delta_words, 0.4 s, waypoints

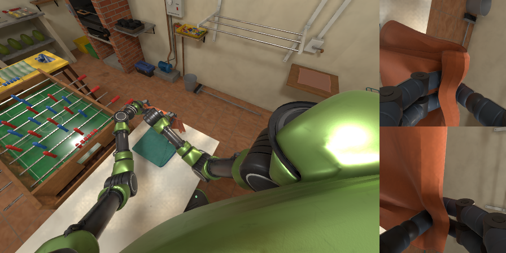R -98 675 503, 38 52 77, 17 -85 49, 3, tips 0 -17 142, 12 3 146, -12 2 147. L -281 686 585, 30 74 61, 26 -67 69, 4, tips 0 17 144, 12 -4 147, -12 -3 146. Base. Head -26 57. Camera 968, 1 85 53, 100 -1 0

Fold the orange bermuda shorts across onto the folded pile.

R left 8 down 13 away 2 tipnear 1 cw 3 close 3t500526487i500477486m500475484 L left 4 down 12 away 10 tipnear 1 cw 3 tipleft 1 close 4t500470483i500525485m500523487 B500500500
